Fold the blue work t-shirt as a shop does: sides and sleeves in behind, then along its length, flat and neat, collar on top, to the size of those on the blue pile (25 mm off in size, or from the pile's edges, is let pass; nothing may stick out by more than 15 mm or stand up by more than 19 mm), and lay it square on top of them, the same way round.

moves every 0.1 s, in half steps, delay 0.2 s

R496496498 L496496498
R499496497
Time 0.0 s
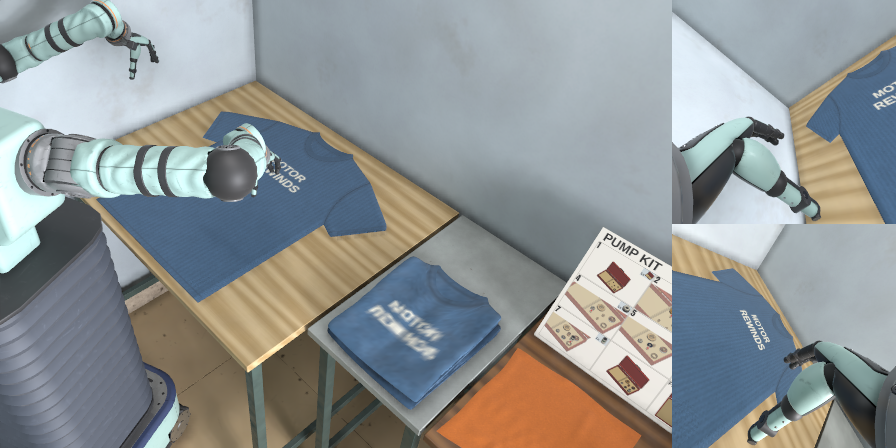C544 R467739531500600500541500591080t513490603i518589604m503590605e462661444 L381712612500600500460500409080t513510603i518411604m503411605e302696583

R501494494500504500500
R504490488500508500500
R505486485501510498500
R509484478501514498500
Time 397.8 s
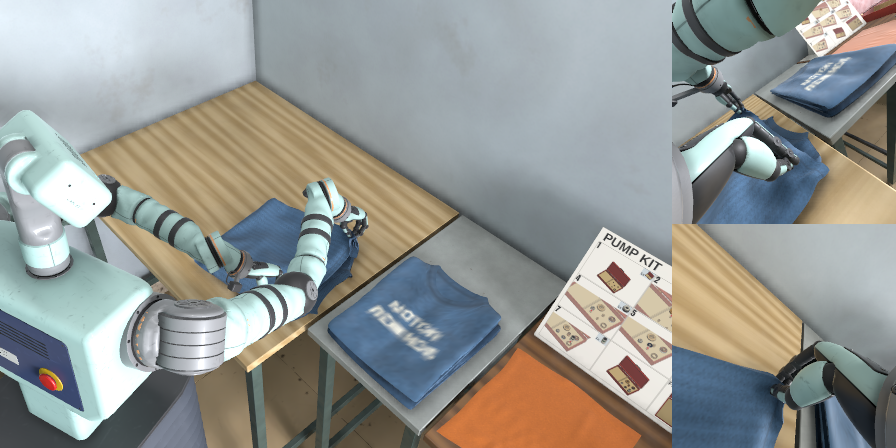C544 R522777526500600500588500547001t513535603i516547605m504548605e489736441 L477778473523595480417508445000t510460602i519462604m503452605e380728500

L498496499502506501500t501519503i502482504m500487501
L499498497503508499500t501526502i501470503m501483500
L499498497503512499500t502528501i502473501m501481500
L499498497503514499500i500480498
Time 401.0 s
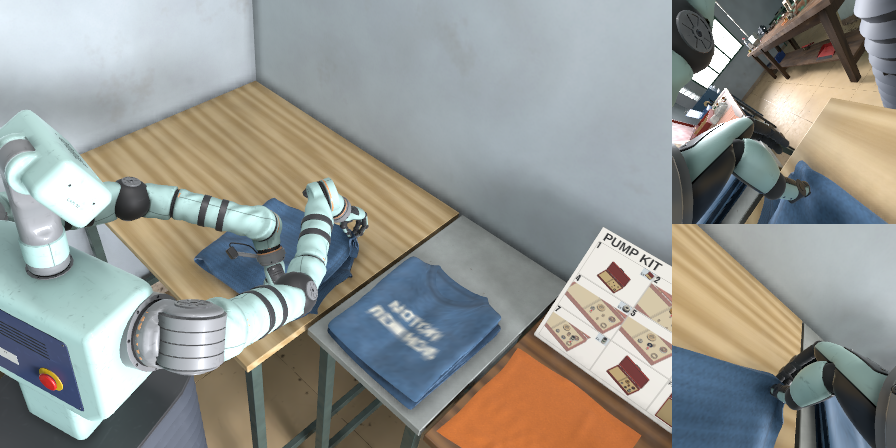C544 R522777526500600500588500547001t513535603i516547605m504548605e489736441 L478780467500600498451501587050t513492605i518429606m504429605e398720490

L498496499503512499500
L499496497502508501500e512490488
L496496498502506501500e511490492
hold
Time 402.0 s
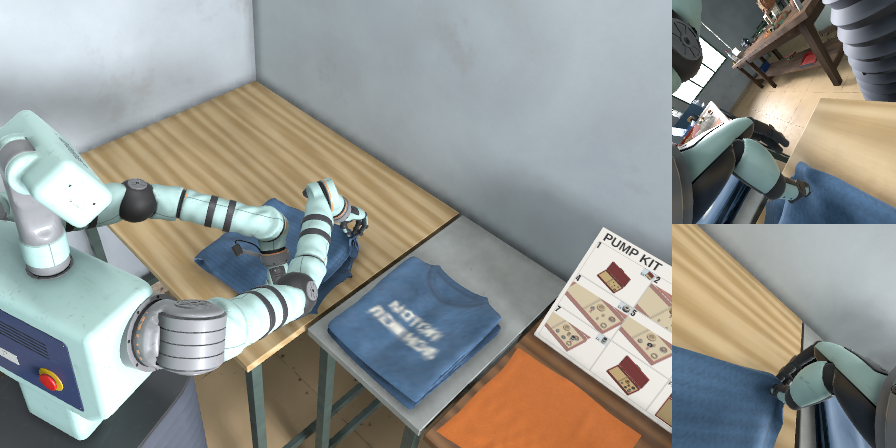C544 R522777526500600500588500547001t513535603i516547605m504548605e489736441 L479781467499600501463498593050t513492605i518429606m504429605e403717486

L498516499504500502500
L497520501505500503500
L497516501506500501500
L497510501504500500500
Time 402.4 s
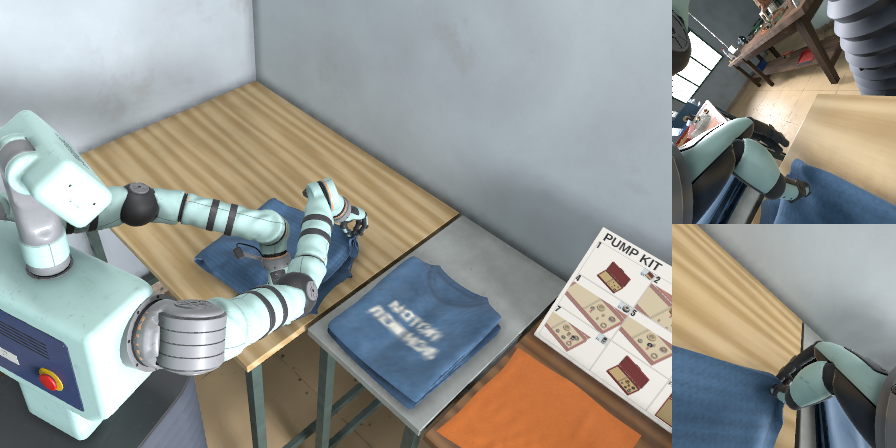C544 R522777526500600500588500547001t513535603i516547605m504548605e489736441 L479784467498600504463496593050t513492605i518429606m504429605e404718484

hold
L498498499
hold
hold
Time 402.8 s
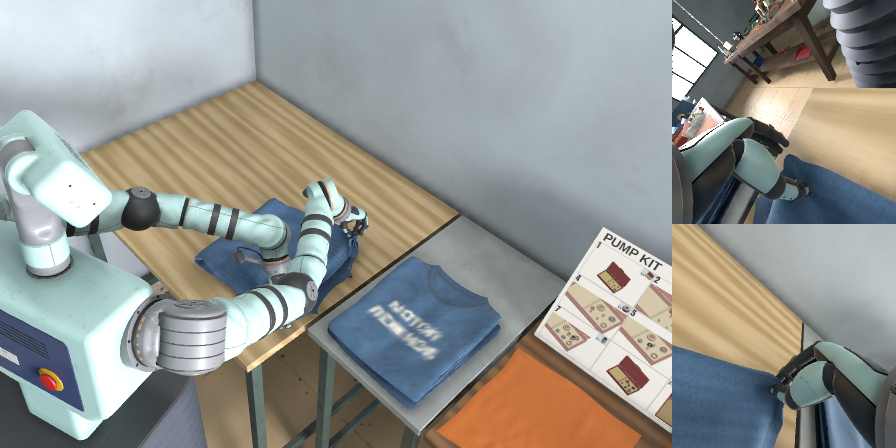C544 R522777526500600500588500547001t513535603i516547605m504548605e489736441 L479787468498600506463493593050t513492605i518429606m504429605e405720482

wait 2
L496500498
L496504498
L495506497
L494506499
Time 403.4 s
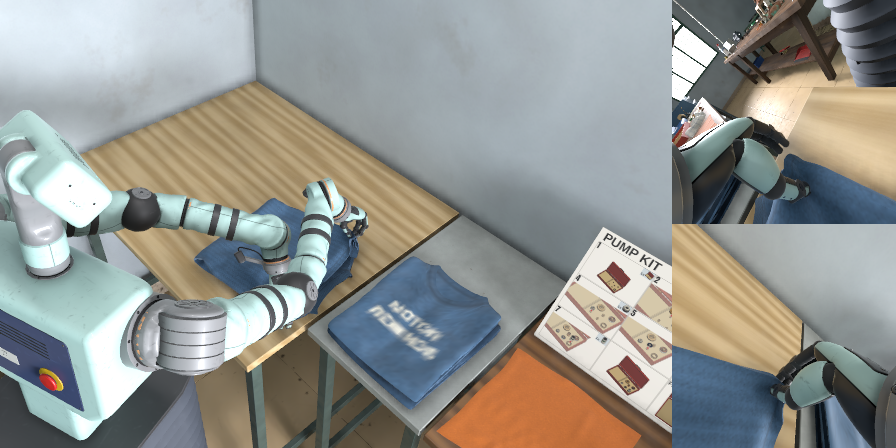C544 R522777526500600500588500547001t513535603i516547605m504548605e489736441 L479787468498600507464493593050t513492605i518429606m504429605e405720481

L496506500500498500500
L496506498
L496504498
hold
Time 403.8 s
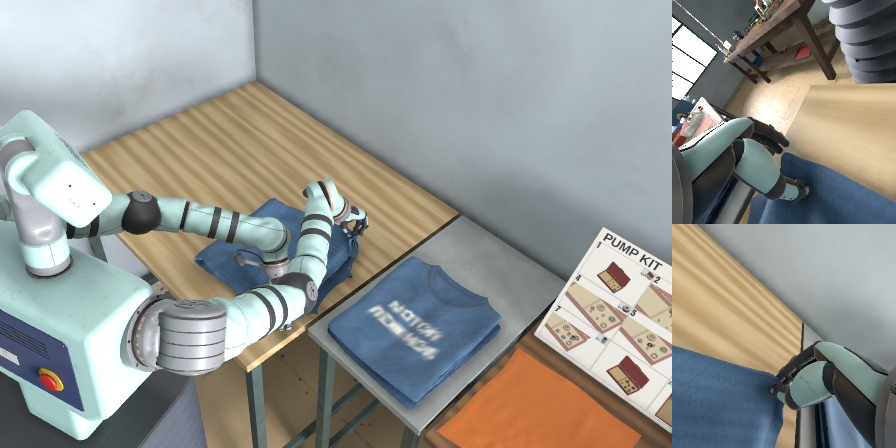C544 R522777526500600500588500547001t513535603i516547605m504548605e489736441 L479789468498600506463493593050t513492605i518429606m504429605e405721480

L496496498
hold
Lt500499500
hold
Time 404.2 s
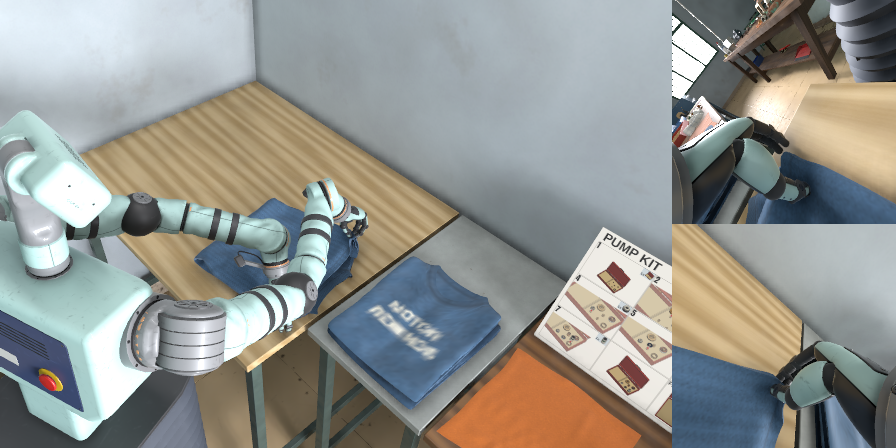C544 R522777526500600500588500547001t513535603i516547605m504548605e489736441 L479789468498600507463493593051t513492605i518429606m504429605e406721480

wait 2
L496498500t500499500i499499500m500501500
L495498502t500495500i499503500m500505500
L494498504i500502499
L494498504t500495500i500505499m500505500
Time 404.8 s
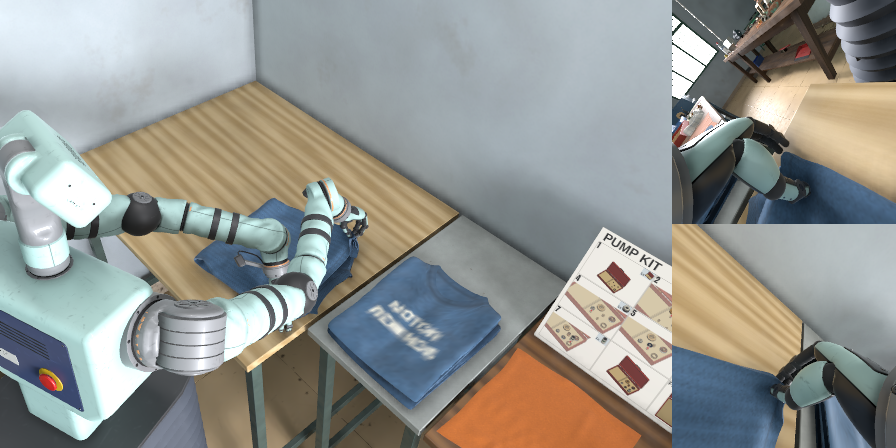C544 R522777526500600500588500547001t513535603i516547605m504548605e489736441 L479790468498600507463493593050t513492605i518429606m504430605e405721480

L494498504t500496500i500504500m500503500
L494498504t500496500i500505500m500504500
L494498504t500496500i500505500
L494498504t500496500i500505500m500505500
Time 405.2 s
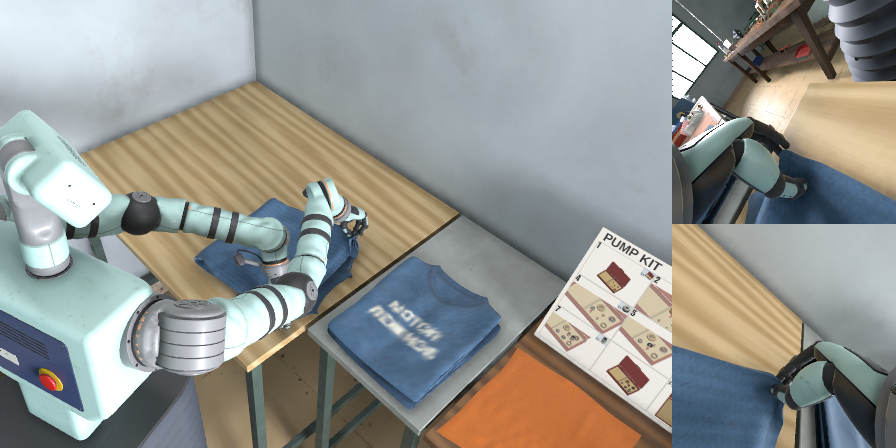C544 R522777526500600500588500547001t513535603i516547605m504548605e489736441 L479789469498600507463493593041t513488605i518433605m504435605e405721481

L494498504t500496500i500505500
L494498504t500496500i500505500m500505500
L494498504t500496500i500504500
L494500504t500496500i500505500m500504500
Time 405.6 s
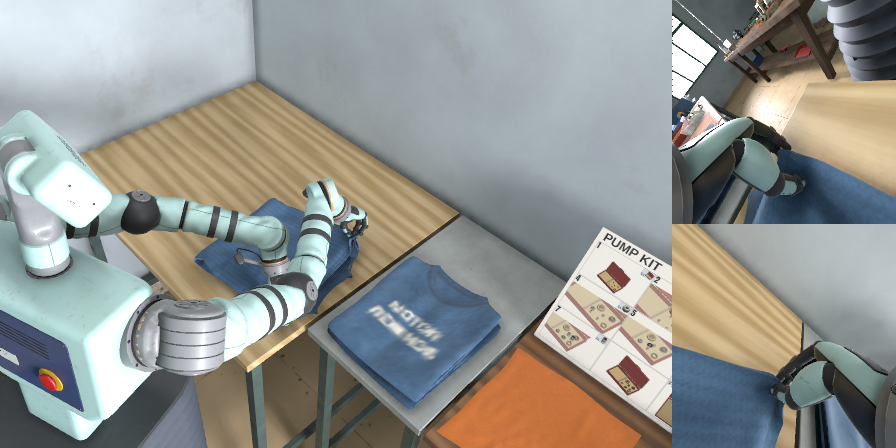C544 R522777526500600500588500547001t513535603i516547605m504548605e489736441 L478789470498600507463493593031t513484604i518440605m504440605e405721481

L494500504t500496500
L494498504t500496500i500505500m499505500
L494498504t500496500
L494500504t500496500i500505500m500505500
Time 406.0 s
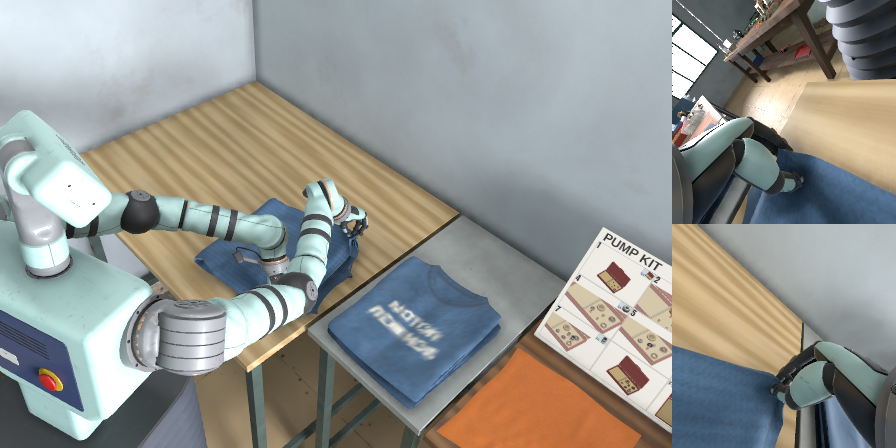C544 R522777526500600500588500547001t513535603i516547605m504548605e489736441 L478789471498600507463493592023t513480604i518445605m504444605e404721482

L494500504t500496500i500503500
Lt500496500i500504500m500505500
L495500502t500496500i500503500
L494500504t500495500i500505500m500506499
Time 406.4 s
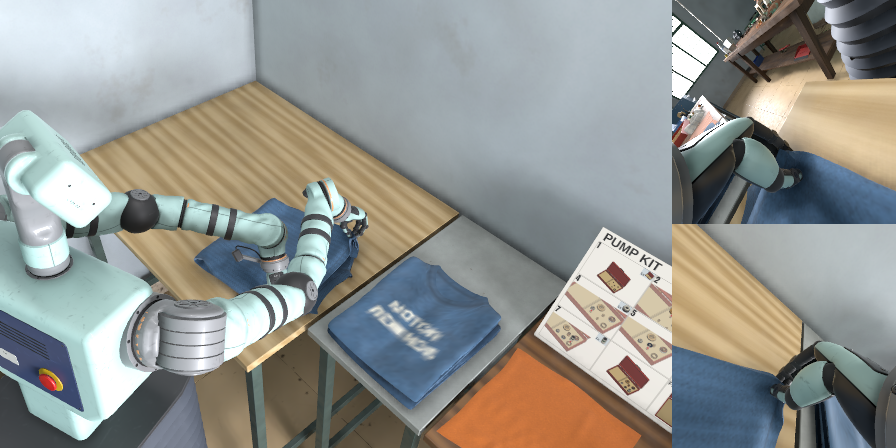C544 R522777526500600500588500547001t513535603i516547605m504548605e489736441 L477789472498600507463493593015t513476604i518449605m504448606e404721482

L494500504t500495500i500506500m500506499
L494500504t500495500i500506500m500506499
Lt500494500i500507499m500506500
Lt500494500i500507498m500506500
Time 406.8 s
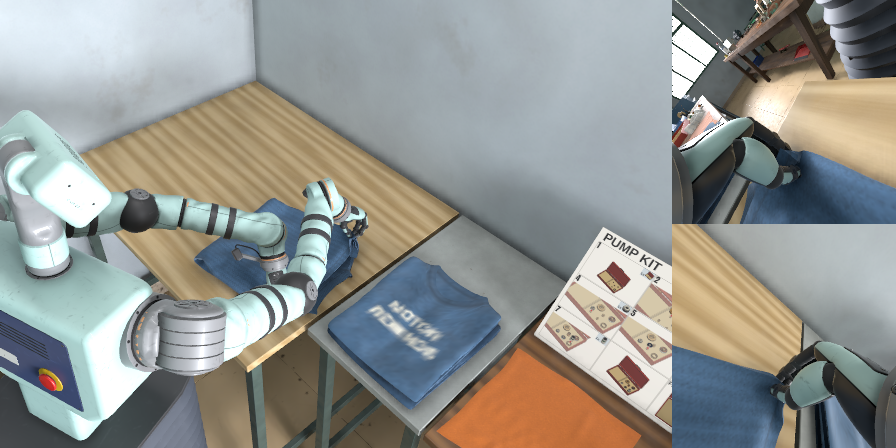C544 R522777526500600500588500547001t513535603i516547605m504548605e489736441 L477789472498600507463493593007t513473605i518453606m503453606e404721482

Lt500498499m500507499
Lt500491498i499506498m501505498
Lt501483495i498511496m501507496
Lt502475491i498515493m501509495
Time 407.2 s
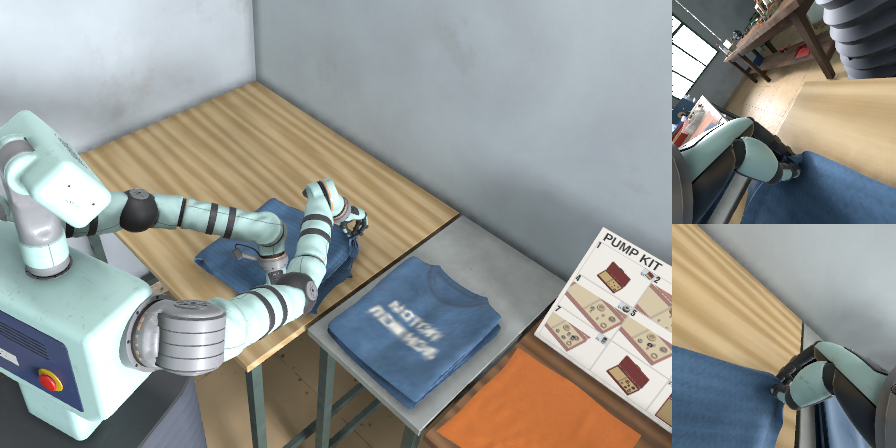C544 R522777526500600500588500547001t513535603i516547605m504548605e489736441 L477789472498600507463493593002t513472605i518457606m503457607e404721483

Lt503474489i498516492m501509494
Lt503475490
hold
hold
L496494500500498500500
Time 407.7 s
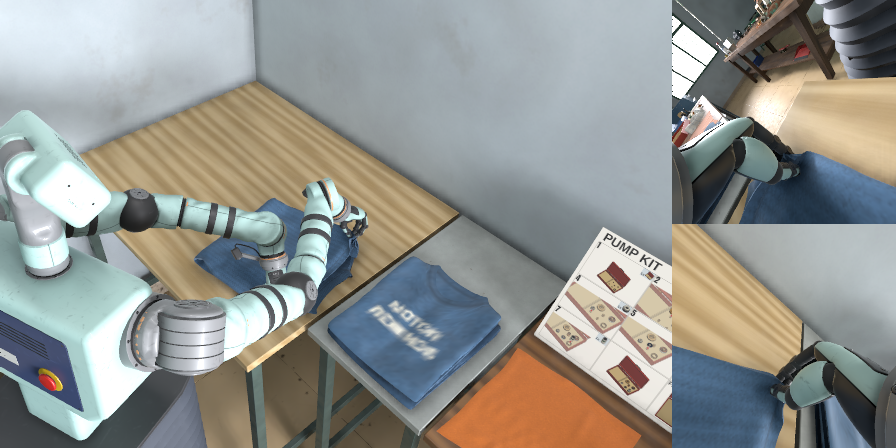C544 R522777526500600500588500547001t513535603i516547605m504548605e489736441 L477789473498600507463493593001t513470605i519457606m503456606e404721483

L495486502498496499500
L494476504495494497500
L494466504495490497500
L496460505495490497500
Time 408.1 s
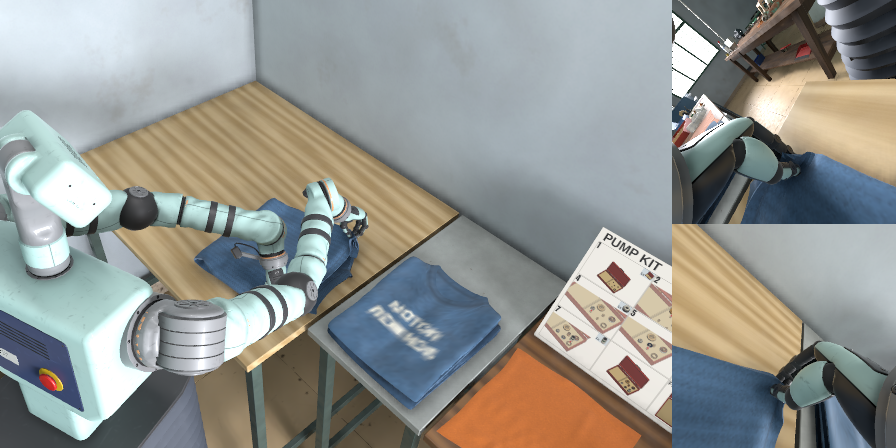C544 R522777526500600500588500547001t513535603i516547605m504548605e489736441 L477787473498600506461494592001t513470605i519458606m504456606e402720486

L496460505494490499500
L496470505494492499500
L496480503496494498500
L496488500
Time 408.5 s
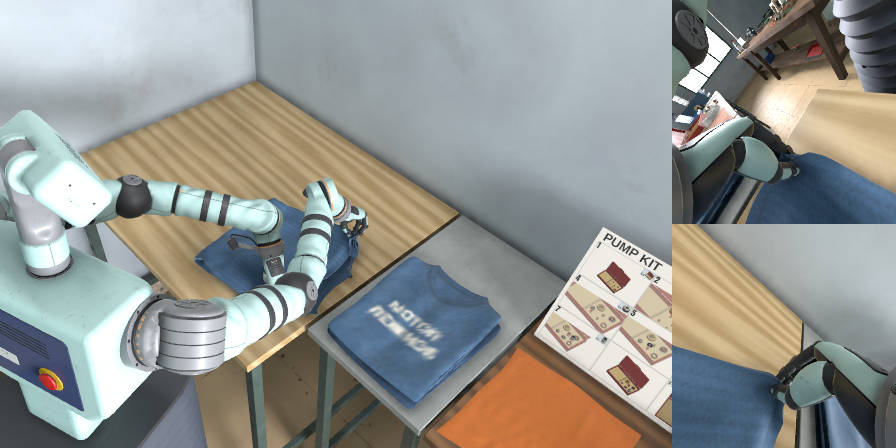C544 R522777526500600500588500547001t513535603i516547605m504548605e489736441 L477780474499600501454498589001t513470605i519458606m504456606e398717491

hold
hold
hold
hold
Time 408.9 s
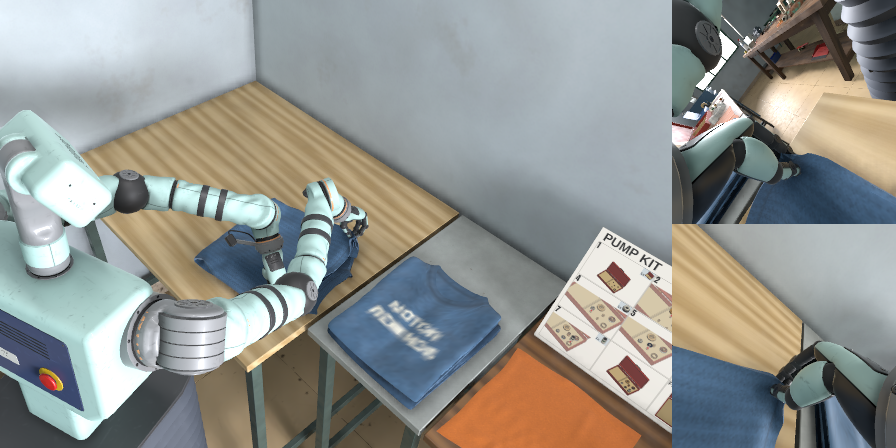C544 R522777526500600500588500547001t513535603i516547605m504548605e489736441 L476778475499600500452499588001t513470605i519458606m504456606e397717492

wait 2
R495488497501500498500 L494488499498500499500
R492478498502498496500 L491478500498498499500
R487466500503496495500 L485464504499494497500e480478526
R479454501504496493500 L479450507497494496500e472470535
R474442503504494491500 L469438509495492497500
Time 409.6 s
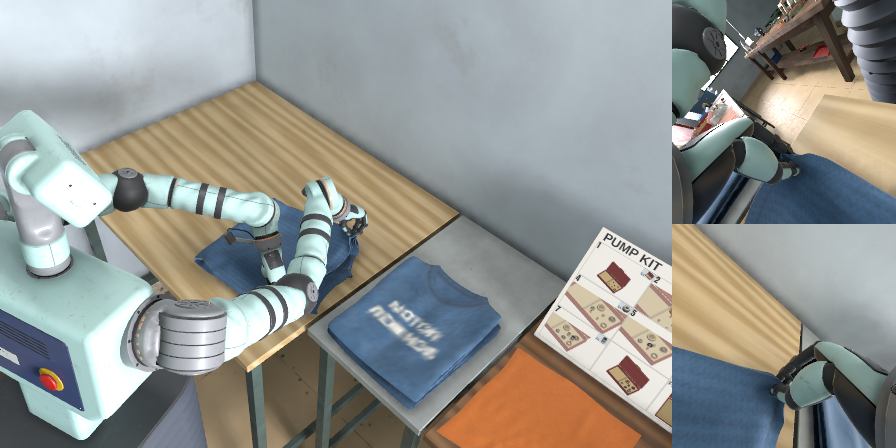C544 R522775526501600501588499548001t513535603i516547605m504548605e489736440 L476776475500600499451500587001t513470605i519458606m504456606e396716494

R469436505505494489500 L463430513493490496500
R463432506505494489500 L458430517493490496500
R459432507505492489500 L453430519495492497500
R456436507506492492500 L449434522496492498500
